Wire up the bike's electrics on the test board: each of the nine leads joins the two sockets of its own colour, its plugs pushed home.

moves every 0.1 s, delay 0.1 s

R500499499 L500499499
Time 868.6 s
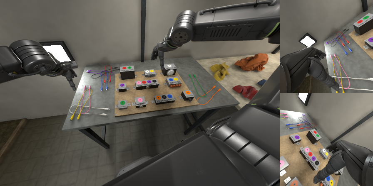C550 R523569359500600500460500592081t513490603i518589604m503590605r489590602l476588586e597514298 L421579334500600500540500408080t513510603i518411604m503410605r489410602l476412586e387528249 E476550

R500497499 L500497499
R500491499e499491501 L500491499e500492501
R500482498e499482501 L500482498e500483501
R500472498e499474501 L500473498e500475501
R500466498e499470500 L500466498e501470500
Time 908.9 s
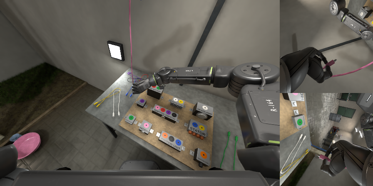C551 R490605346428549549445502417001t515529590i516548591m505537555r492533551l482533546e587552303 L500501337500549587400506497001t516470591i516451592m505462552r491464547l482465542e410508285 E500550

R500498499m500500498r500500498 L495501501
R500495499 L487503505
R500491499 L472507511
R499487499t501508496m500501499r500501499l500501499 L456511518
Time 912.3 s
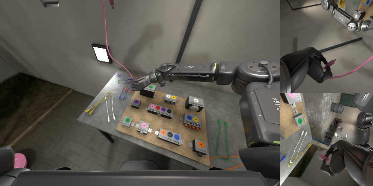C551 R490599346428549549445502417001t515529590i516548592m505538553r491535547l482535543e589548301 L479507347500549587400506497001t516471591i515452591m505462552r491464547l482465542e397519285 E500550

B509535421
B509536420
B508536421
B508535423
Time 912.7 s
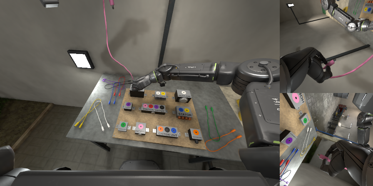C551 R490599346428549549445502417001t516529590i516548591m505538553r491536547l482535542e589548300 L479507347500549587400506497001t516471591i515452591m505462552r491464547l482465542e396519285 E500550

B508532427
Lt500492495 B508529433
B506526440
B505523450
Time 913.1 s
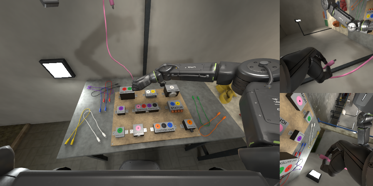C551 R490599346428549549445502417001t516529590i516548591m505538553r491536547l482535542e589548301 L479507347500549587400507497001t516471591i515451591m505462552r491464547l482465542e397519284 E500550

B504518460
B503513472
B501507483
hold
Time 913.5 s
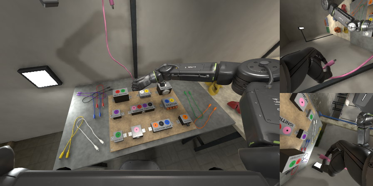C551 R490599346428549549445502417001t516529590i516548592m505538553r491536547l482535542e589548302 L479507347500549587400507497002t516471591i515451591m505462552r491464547l482465542e397519282 E500550

hold
hold
hold
hold
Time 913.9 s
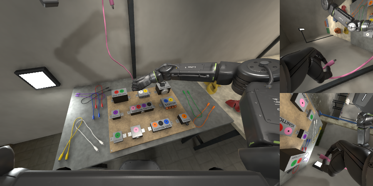C551 R490599346428549549445502417001t516529590i516548592m505538553r491536547l482535542e588548303 L479507347500549587400506497002t516471591i515451591m505462552r491464547l482465542e396519282 E500550

hold
hold
hold
hold
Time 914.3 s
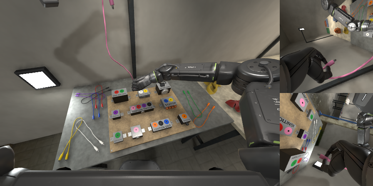C551 R490599346428549549445502417001t516529590i516548592m505538553r491536547l482535542e588548303 L479507347500549587400506497002t516471591i515451591m505462552r491464547l482465542e396519281 E500550

hold
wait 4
L492499500
L482500503
L469503506
